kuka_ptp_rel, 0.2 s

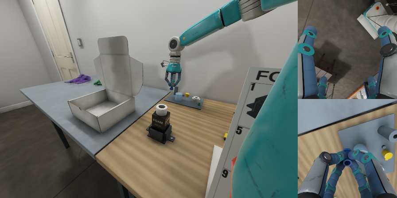R joints 72 86 -94 77 -73 65 -38, 446 -580 111, 1 1 -100, -77 -64 -1, 10, tips 0 -11 124, 11 0 124, 0 13 124, -13 0 123. L joints 76 79 -36 115 -67 115 -29, 358 327 378, 0 0 -100, 0 -100 0, 126, tips 0 73 123, 73 0 123, 0 -73 123, -73 0 123. Torso joints 467. Base. Head -46 26. Camera 141 -66 292, 63 -65 -43, -72 -70 0

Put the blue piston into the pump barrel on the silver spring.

R: PTP_REL {A1 2.31, A2 4.21, A3 0.40, A4 12.78, A5 -3.91, A6 0.32, A7 9.81}
R: GRIP(0.0)
R: SET_thumb({thumb_x 0.0, thumb_y 1.3, thumb_z -0.2})
R: SET_index({index_x -0.5, index_y 0.0, index_z -1.1})
R: SET_middle({middle_x 0.0, middle_y -1.4, middle_z -0.7})
